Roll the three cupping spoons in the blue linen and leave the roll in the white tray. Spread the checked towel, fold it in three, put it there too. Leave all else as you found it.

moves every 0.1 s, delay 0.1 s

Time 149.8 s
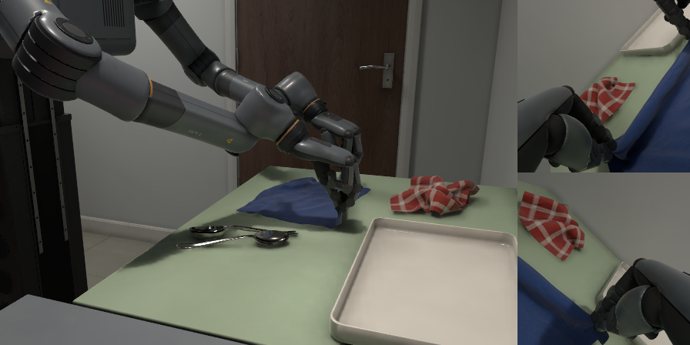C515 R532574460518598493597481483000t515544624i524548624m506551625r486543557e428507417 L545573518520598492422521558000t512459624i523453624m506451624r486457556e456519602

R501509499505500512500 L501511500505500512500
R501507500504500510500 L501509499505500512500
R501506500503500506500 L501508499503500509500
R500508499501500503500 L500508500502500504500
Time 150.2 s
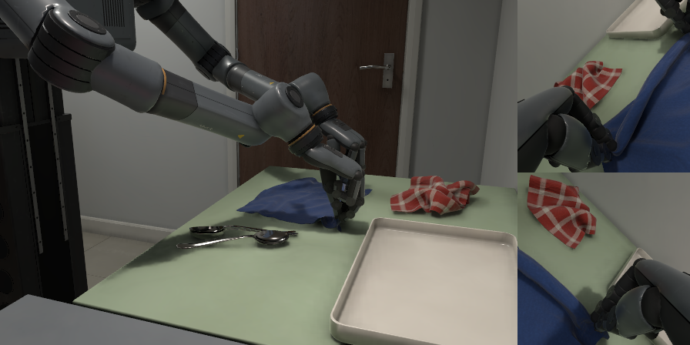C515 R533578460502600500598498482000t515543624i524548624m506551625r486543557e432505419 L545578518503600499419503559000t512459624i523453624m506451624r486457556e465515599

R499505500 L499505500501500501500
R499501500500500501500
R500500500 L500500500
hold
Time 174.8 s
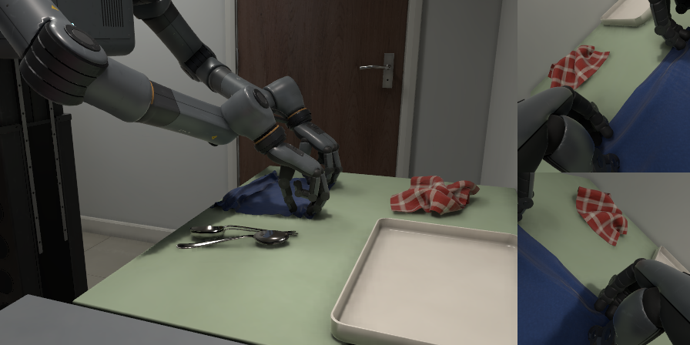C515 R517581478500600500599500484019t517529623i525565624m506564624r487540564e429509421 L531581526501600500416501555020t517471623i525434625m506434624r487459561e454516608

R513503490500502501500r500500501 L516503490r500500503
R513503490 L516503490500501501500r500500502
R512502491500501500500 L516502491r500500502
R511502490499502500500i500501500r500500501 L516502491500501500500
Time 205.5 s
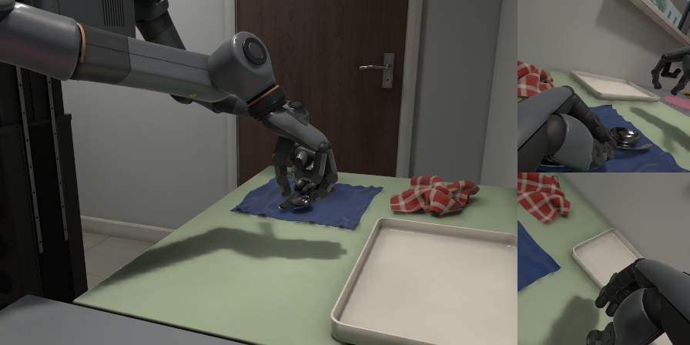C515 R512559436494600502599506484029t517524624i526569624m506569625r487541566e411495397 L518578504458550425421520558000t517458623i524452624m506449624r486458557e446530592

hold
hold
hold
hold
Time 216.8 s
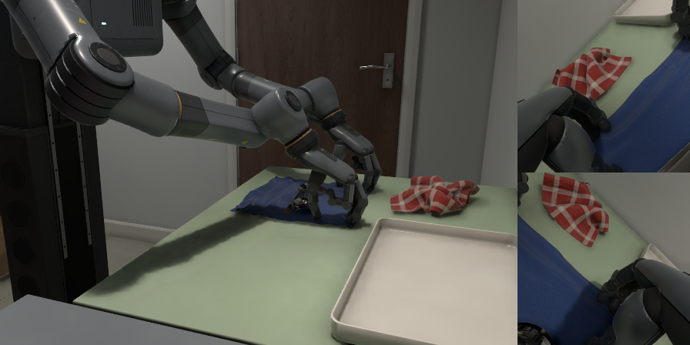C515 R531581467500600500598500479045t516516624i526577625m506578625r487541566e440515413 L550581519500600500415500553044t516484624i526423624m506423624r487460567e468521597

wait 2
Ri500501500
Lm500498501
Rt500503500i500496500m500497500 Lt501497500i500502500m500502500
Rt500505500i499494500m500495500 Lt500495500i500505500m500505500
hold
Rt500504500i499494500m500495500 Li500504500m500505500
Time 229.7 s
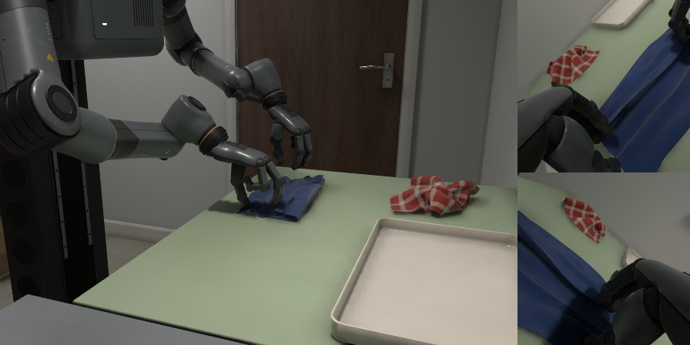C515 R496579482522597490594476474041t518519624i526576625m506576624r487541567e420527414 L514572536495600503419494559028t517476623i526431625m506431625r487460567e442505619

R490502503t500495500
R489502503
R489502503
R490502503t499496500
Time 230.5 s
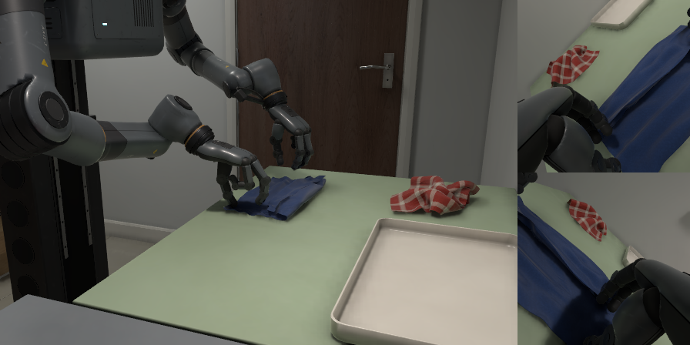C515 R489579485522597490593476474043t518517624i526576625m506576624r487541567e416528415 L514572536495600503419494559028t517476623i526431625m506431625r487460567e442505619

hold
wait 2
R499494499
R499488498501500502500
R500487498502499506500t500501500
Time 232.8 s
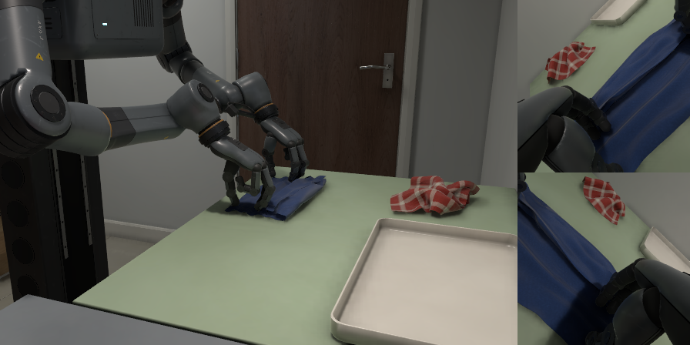C515 R489580483498600500597502476035t517522623i526572625m506573625r487540567e417526413 L510580535499600501417499556042t517482623i526424625m506424625r487460567e435510615

R500503500 L500503500
hold
hold
hold
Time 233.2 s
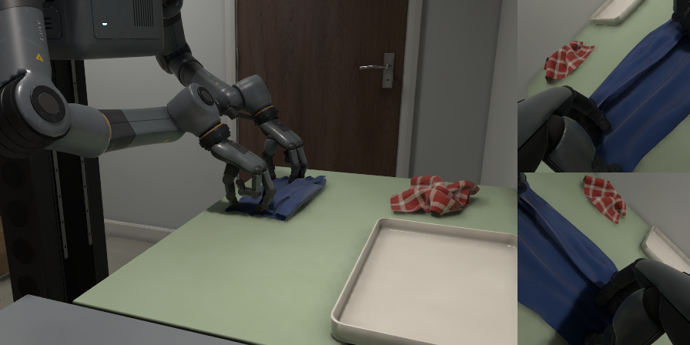C515 R490581483499600500597501476037t517520623i526574625m506573624r487540567e417526413 L510581535499600500417499556042t517482623i526424625m506424625r487460567e434511615

R500502500 L500502500
R499503500 L500503500
R499504500 L500504500
hold
R500505499
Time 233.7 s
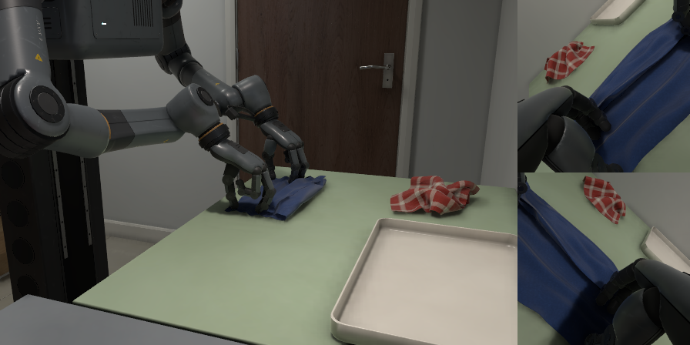C515 R489581483499600500597501476037t517520623i526574625m506574624r487540567e417526413 L510581535500600500417500556042t517483623i526424624m506425624r487460567e434511615

Lm500499500
hold
Lt500500501
Lm500499501
hold
Rt500499501 L500505501
Rt500505500i500496500m500496500 L500505501t500494500i500505500m500505500
hold
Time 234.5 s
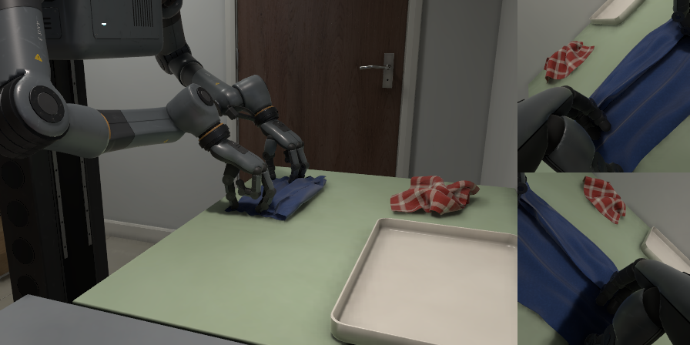C515 R490581483499600500597501476037t517520624i526573624m506573624r487540567e417526413 L510581535500600500417499556042t517482624i526424625m506424625r487460567e435511615

Rt500505500i500496500m500495500 L500504501m500505500
Rt500505500i500496500m500495500 Lt500493499i500505500m500505500
Ri500496500 Lt500493499i500505500m500505500
R500505499t500505500i500496500m500495500 Lm500505500
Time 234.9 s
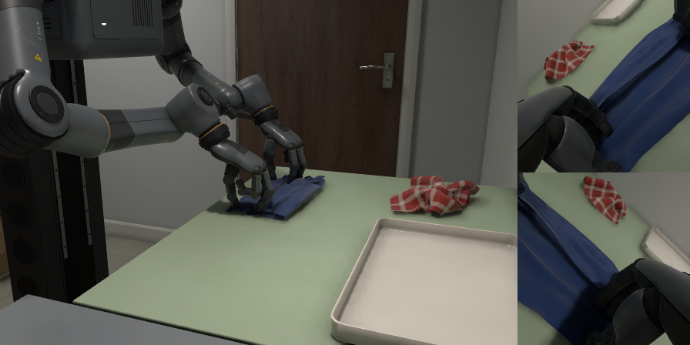C515 R489581483499600501597501476029t516524624i526569625m506567624r487540567e417526413 L510581535499600501417499556031t516478624i526430625m506431624r487460567e435511615

Rt501505500i500495500m500495500 Lt501496500i500505500m500505500
R500504499t501506500 L500505501t501496500i500505500m500505500
Rt501506500i500495500m500495500 Lm500505500
Rt500506500i500495500m500495500 Lt500496500i500505500m500505500
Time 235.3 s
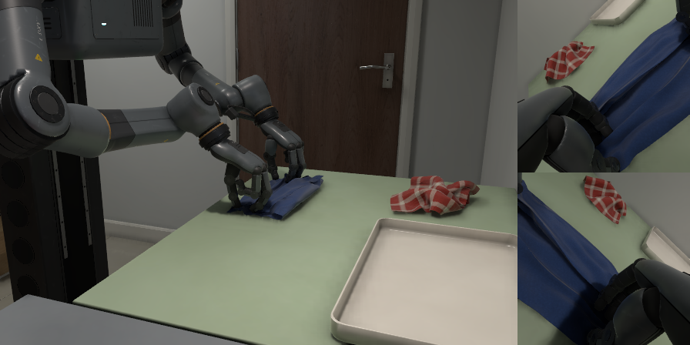C515 R489581483499600500597501476020t516527624i525565625m506562624r487540567e417526413 L510581535500600500417500556021t516474624i525435625m506437624r487460567e435511615

R500505499t500506500i500495500m500495500 Lt500495500i500505500m500505500
Rt500507499i500495500m500495500 Li500505500m500505500
Rt501507499i499495500m500495500 Lt501494500i500505500m500505500
Rt501508499i499495500m500495500 L501504500t501494500i500505500m500505500
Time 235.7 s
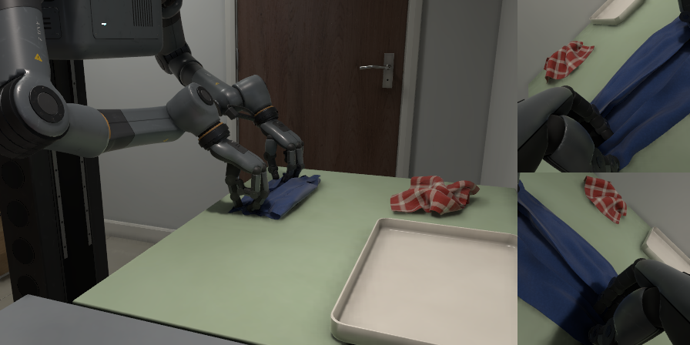C515 R489581484499600501597501476011t516531624i525560625m506557625r487540567e417526413 L510581535499600500417499556015t516472624i525440625m506442625r487460567e435511615

Ri499494500m500495500 Lt501493500i500505500m500505500
Rt500504500i499494500m500495500 Lt500493500i499506500m500505500
Rt500504500i499494500m500495500 L500505501t500492500i499506500m500505500
Rt500505500i500497500 Lt500491499i499506499m500506500
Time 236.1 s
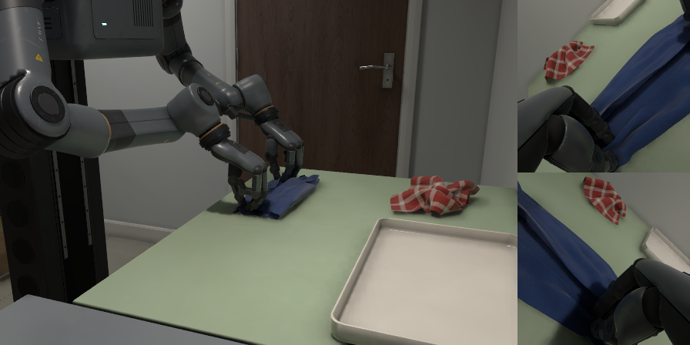C515 R490581484500600500597501476000t517537624i524554625m506551625r487540567e417526413 L510581535499600501417499556004t516468625i524446625m506448625r487460567e435511615

Rt500504499m500498499 Lt501490499i500505499
Rt502517494i499489496m500491495r500500498 L501504500t501490499i500504499
Rt504531486i498481492m500484491r500500497 Lt502487496i500505498m500505497r500500499
Rt506540478i498476488m500479487 L501505501t504472489i499514495m500512493r500500497
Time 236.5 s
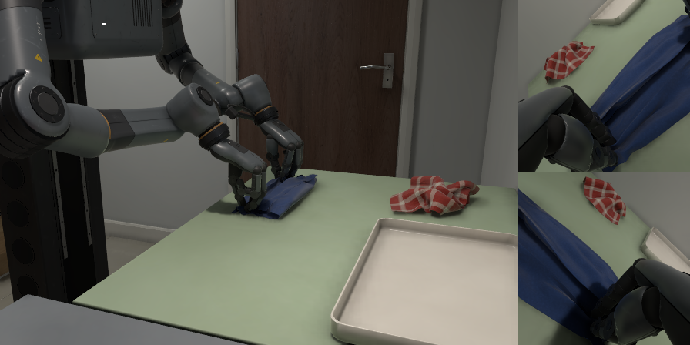C515 R490581484499600500597501476000t517537624i524553626m506550625r487540566e417526413 L510581535499600501417499556000t516465626i524449625m506451626r487460567e435511615

Ri498476489r500500497 Lt506459479i498521490m500518488
Ri498477489r500500497 Lt507456477i498523489m500520487r500500497
Rm500481488r500500497 Lr500500497
Rr500500497 Lr500500497
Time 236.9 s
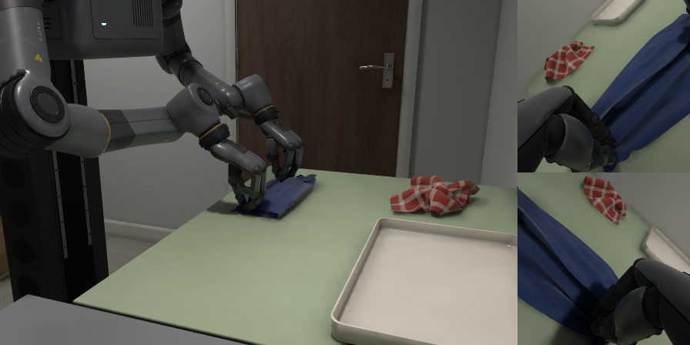C515 R489581484499600500597501476000t517539624i524552625m506549625r487541562e417527413 L510581535499600500417499556000t516464625i524450625m506452625r487460563e435511615

Rr500500497 Lm500518488r500500497
Lr500500497
Rr500501497
R501502497500500502500 L502501500501500501500r500499497
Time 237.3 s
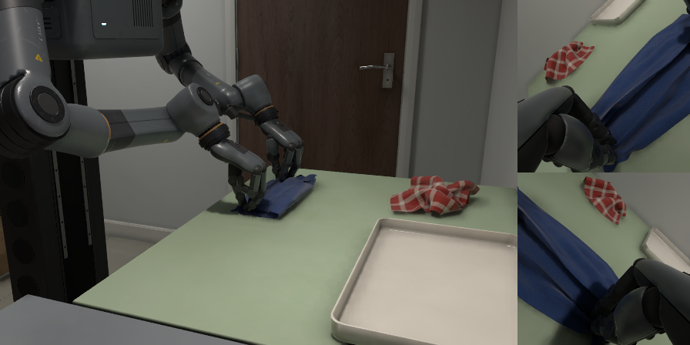C515 R489581484499600500597501476000t517539624i524552625m506549625r487541559e417526413 L510581535499600500417499556000t516464625i524450625m506452625r487460560e435511615

R504496496501500504500 L506496499502500504500
R508488494502501506500r500501499 L511488497502500506500
R510481493503500508500 L514481495503499508500r500499499
R509480493503500509500r500501499 L513480495504500508500
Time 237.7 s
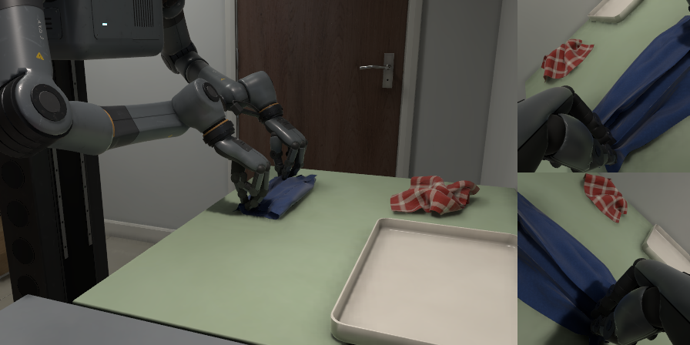C515 R492577482493600503597508476000t517539624i524552625m506548625r487542557e419525412 L513577534493600503417492556000t516463625i524450625m506452625r487459557e444510615

R507484495503500507500 L510483496503500507500r500498499
R504489497502500504500 L507488498502500504500
R501495498500500502500
hold
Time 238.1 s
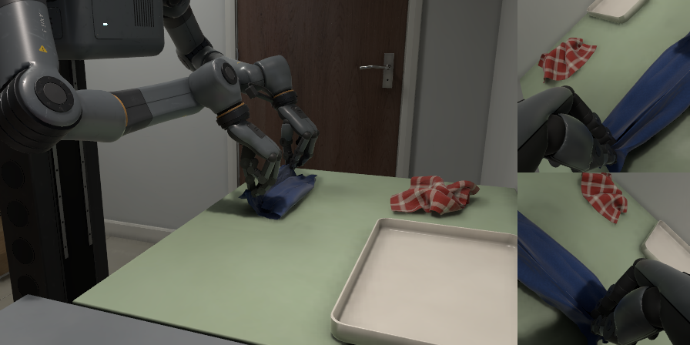C515 R494571481484598507596517476000t517539624i524552625m506548625r486543556e422524411 L517571532484599507418483555000t516463625i524450625m506452625r486457556e451509615

hold
hold
L501500501
R502500497500500502500 L504499500501500502500
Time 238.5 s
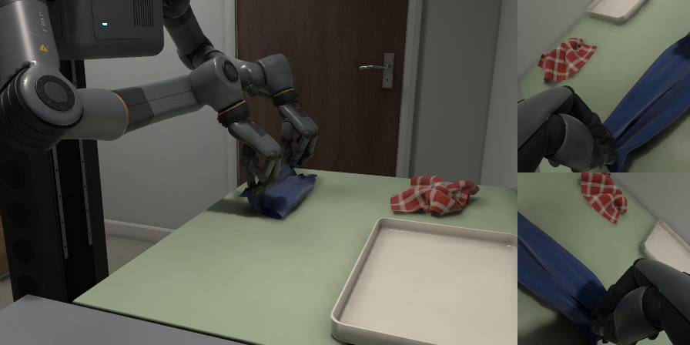C515 R494571481484598507596517476000t517539624i524552625m506548625r486543556e422524412 L516571532484599507418483555000t516463625i524450625m506452625r486457556e451509615

R506498496502500505500 L508497498502500505500
R512496493503500508500e512494498 L513496496504500508500
R519495490504500512500e518491499 L519495493506500512500
R523496488506500514500 L524495491507500514500
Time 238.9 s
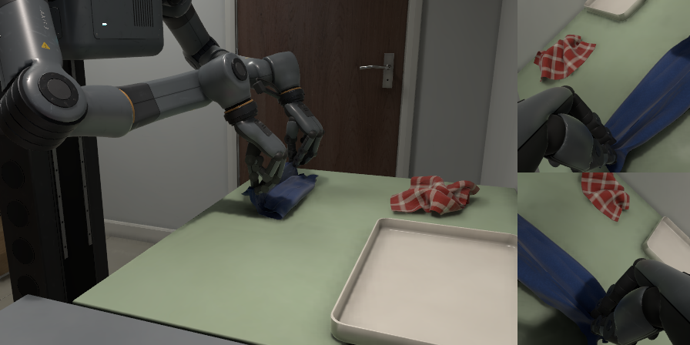C515 R496570480477597510594524477000t517539624i524552625m506548625r486543556e425523411 L519570531478597510420476554000t516463625i524450625m506452625r486457556e458510613

R525498488507500515500 L526497490507500515500
R525501488506500516500 L526501490506500515500
R525504487506500516500 L527504490506501515500
R525508487506500514500 L527507489506501514500
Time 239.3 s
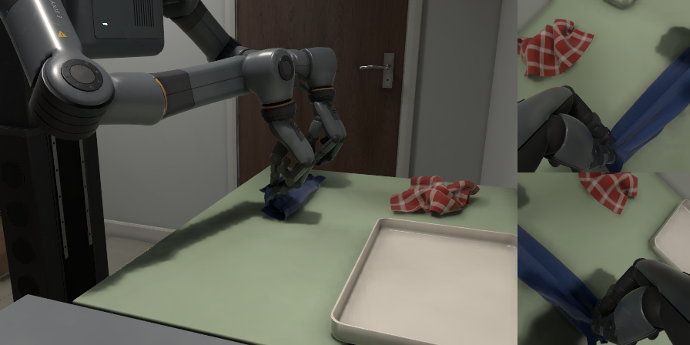C515 R507569475454586520585550481000t517539624i524552626m506548625r486543556e437518415 L530569526455587520429451550000t516463625i524450625m506452625r486457556e480512597

R525512488505500512500 L526511489506500513500
R523515489505500511500 L523514491506500511500
R521517490504500510500 L521517492505500509500
R518517491503500507500 L518517493503500507500
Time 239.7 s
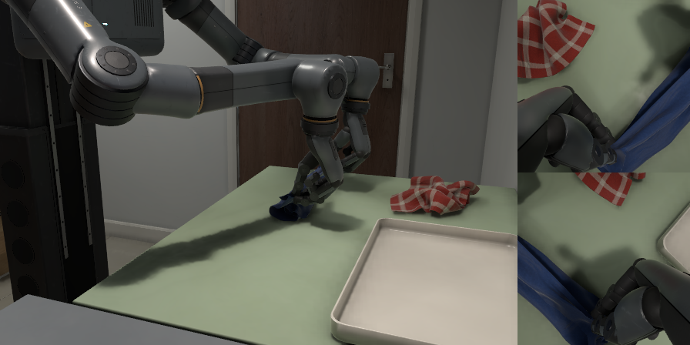C515 R516574471440576526575564485000t517539623i524552626m506548625r486543556e445515420 L539573522440576526439436546000t516463625i524450625m506452625r486457556e490513585

R513517492502500505500 L514516494502500505500
R508513495 L509512497502501503500
R503506497500500501500 L504505499
L501501501500500499500
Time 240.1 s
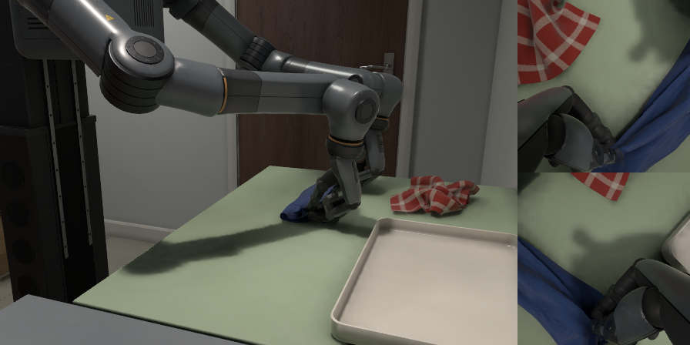C515 R522580468434569529569571488000t517540623i524552626m506548625r486543556e452513427 L545580519434569529445429543000t516463625i524449625m506452625r486457556e496513573

hold
hold
hold
hold
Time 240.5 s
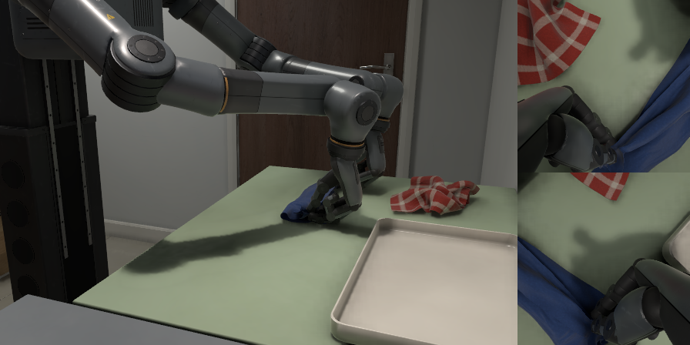C515 R522580468434569529569571488000t517540623i524552626m506548625r486543556e452512427 L545580519434569529444429544000t516463625i524449625m506452625r486457556e496513573

hold
hold
Rt505536481i498478490m500483489 Lt506459478i498521489m500517488
Rt503522490i499491497m500494494r500499503 Lt504474488i499510495m500505495r500501503
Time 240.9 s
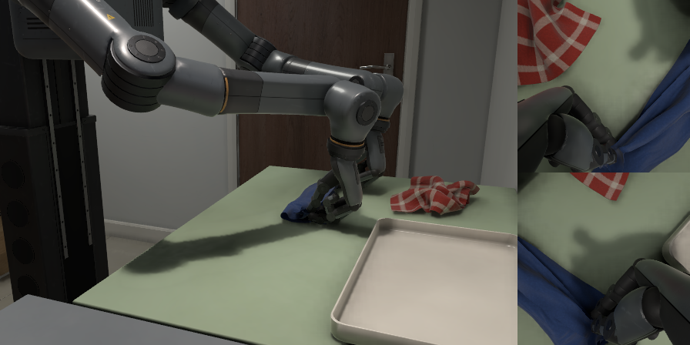C515 R522580468434569529569571488000t517540623i524552626m506548625r486543556e452512427 L545580519434570529444429544000t516463625i524449625m506452625r486457556e496513573

Rt500498498i501507499m500512499r500500506 Lt501499497i501492499m500486501r500501505
Rt499485500i502516500m500520500r500498509 Lt500514499i502483500m500480500r500502507
Rt499481500i502517499m500520500r500498507 Lt500517500i502482501m500480501
Rt499482501i501515499m500522502r500499505 Lt499517501i501485500m500479502r500501505
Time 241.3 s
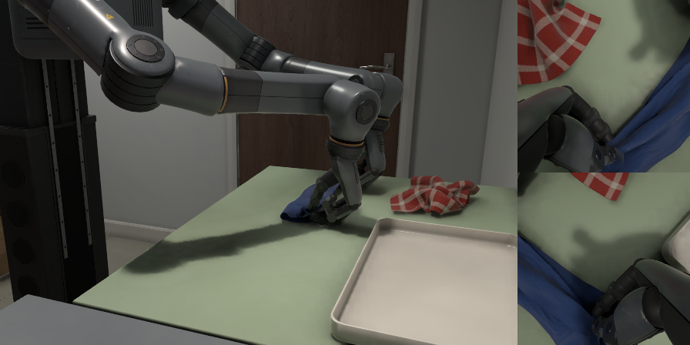C515 R522579468434569529569571488007t517534623i525561625m506554621r487541563e452512427 L545579520435570529444429543007t517467623i525439625m506447621r487459562e496512573

Rt500493500i501510499m500523503r500500502 Lt500507500m500476503r500501504
Ri501509500m500524504r500500501 Lt500501500i501493500m500475503
Rt500502501m500524505 Li501493500m500474504
Ri501507501m500525505 Lt500499500m500473505
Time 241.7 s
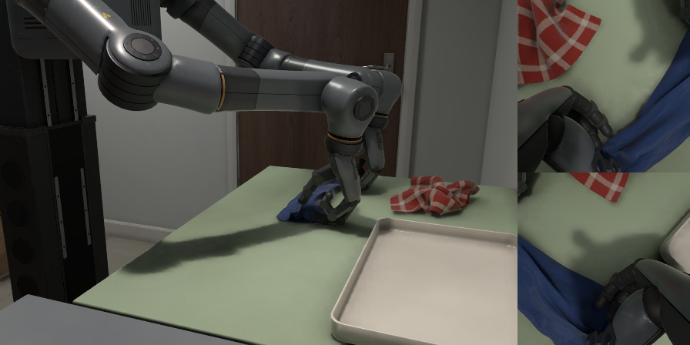C515 R521578468435570529570570488027t517522623i526570623m506561620r487540567e452512427 L544578520435570529443430543026t517478624i526431624m506439620r487460566e496512574

R503507498500500500500m500526505 L504507499500500501500m500473505
R506503495499500498500m500526505 L508502498499500498500i500496501m500472505
R508497493497500495500i500503501m500526505 L510497499497500494500i500498501m500472505
R505491493495500490500i500498501 L507491501495500491500i500502501m500476504
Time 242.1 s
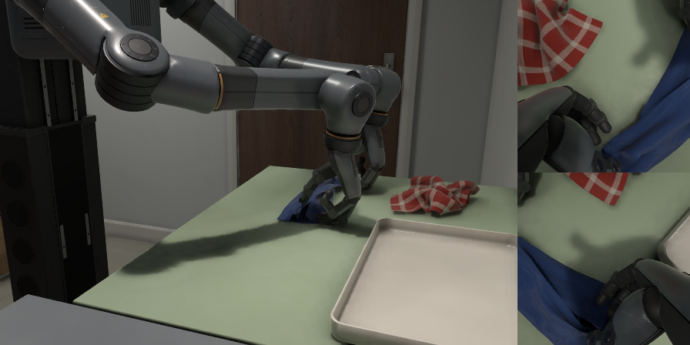C515 R523577467438573527573567486034t517524624i526575624m506572624r487540567e451512424 L546577519438574528440433545033t517477624i526426624m506428623r487460567e495512576

R499486496494500487500i500495500m500515502 L502486503494500487500i500504500m500483503
R490484501494500485500m500505502 L492484506493500485500m500494502
R482484507494500484500i500497500m500487500e477505478 L483483508493500485500i500502500m500513500
R474487511493500484500m500481498e474506480 L475486511493500484500i500501500m500520498
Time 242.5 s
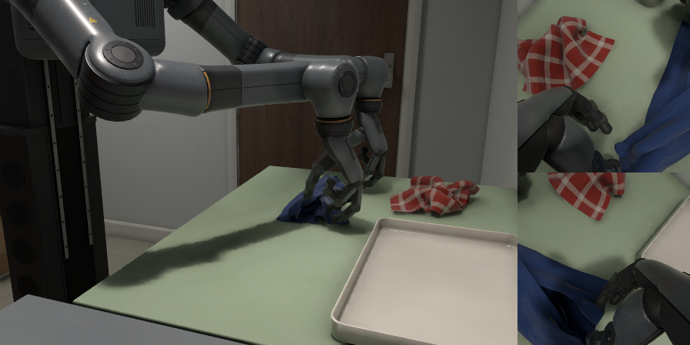C515 R523572466452585521583552481041t517524624i526572625m506590627r487540567e444515418 L547572520452585522430448550042t517477624i526429625m506408627r487460567e489513586

R469491513493500485500i500499500m500483497 L469491514493500484500m500518498
R461497517494500486500 L461497517493500486500
R454501520494499486500 L454501520494500487500
R452502521494499487500 L452502521494500487500
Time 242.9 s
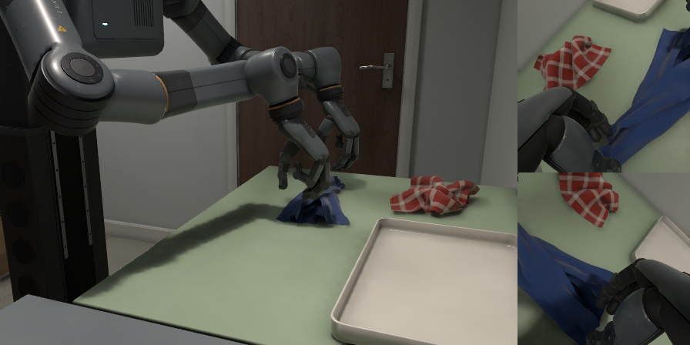C515 R510569471473596511593529477031t517524624i526570625m506571625r487540567e432519411 L535569526474596512421472554031t517477624i526430625m506428625r487460567e472512605

R455502519495500488500 L455501518494500488500
R466502515497500491500e481507499 L466501514496500491500
R479502509498500495500 L479502509498500494500
R491502503499500498500 L491502504
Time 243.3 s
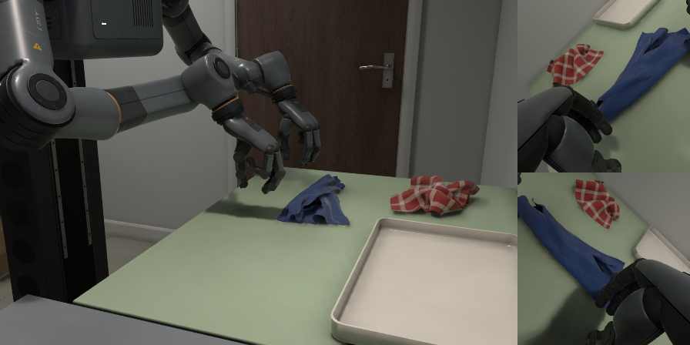C515 R491569480492600503597508476030t517524624i526570625m506571624r487540567e419524410 L515569534493600503417492556031t517477624i526430625m506429625r487460567e445506618

hold
hold
hold
hold
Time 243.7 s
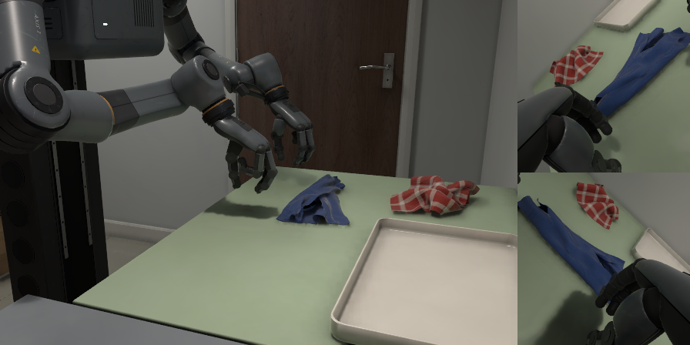C515 R490569480493600503597507476030t517524624i526570625m506571624r487540567e418524410 L514569535493600503417493556031t517477624i526430625m506429625r487460567e444505618

hold
B506500500
B520500500
R502501500 B535500500
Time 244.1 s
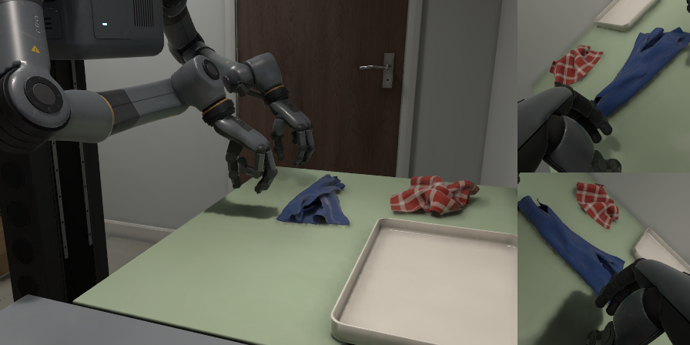C515 R491569480494600503597507476030t517524624i526570625m506571624r487540567e421524408 L515569535494600503417493556031t517477624i526430625m506429625r487460567e447505617

B544500500
B544500500
B535500499
B518500499
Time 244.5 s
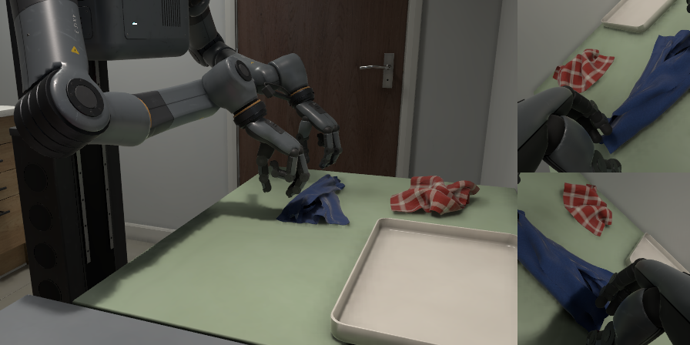C515 R510570473493600503597508476030t517524624i526570625m506571624r487540567e438524402 L534570527493600503417492556031t517477624i526430625m506429625r487460567e464505610

hold
hold
hold
hold
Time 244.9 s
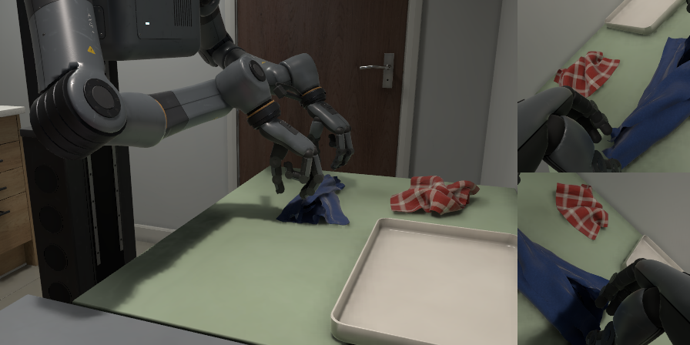C515 R510569472494600503597507476030t517524624i526570625m506571624r487540567e439524401 L534569527494600503418493556031t517477624i526430625m506429625r487460567e465505610

hold
hold
hold
R506498496t500499499i500501500
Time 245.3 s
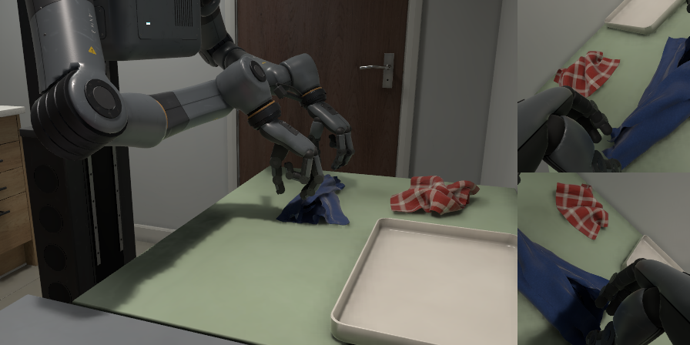C515 R511570472493600503597507476030t517524624i526570625m506571624r487540567e439524401 L535569526493600503418493556031t517477624i526430625m506429625r487460567e465505610

R515496491500501500500t500498499i500502500m500502500
R525495486500502500500
R530494484500502500500t500498500m500501500
R525494486
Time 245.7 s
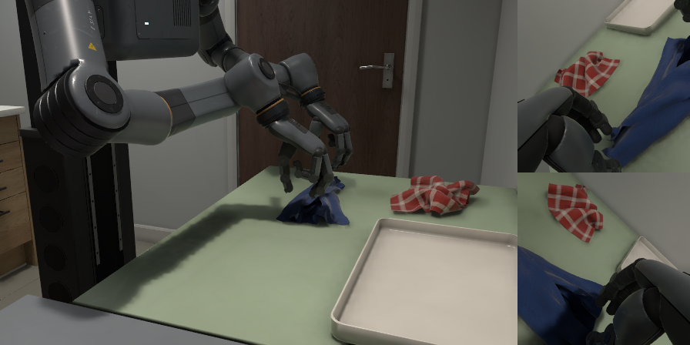C515 R517568468493600503596507474033t517523623i526571625m506572624r487540567e441523401 L535569526493600503417493556031t517477624i526430625m506429625r487460567e465505610

R517495490500501499500e509494497
R508498495
hold
hold
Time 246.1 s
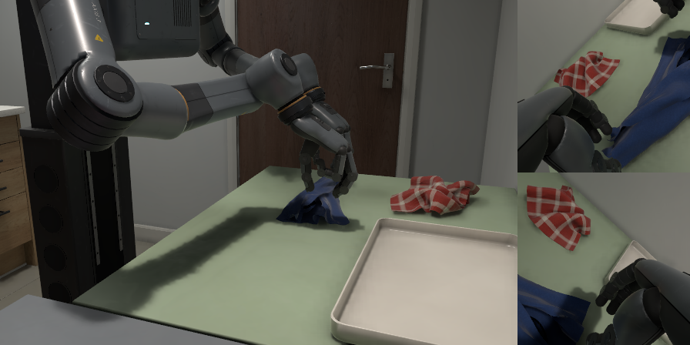C515 R525566464494600503596507473034t517521623i526572625m506572624r487540567e445521400 L535569526493600503417493556031t517477624i526430625m506429625r487460567e465506610

R500500500
R499500500t500503500i500497500m500498500
R492503503499503498500t500504500i500498500
R484508507498506496500t501513498i500494499m500494499r500500498
R474515511497508493500t500502500i500499500m500499500r500500499
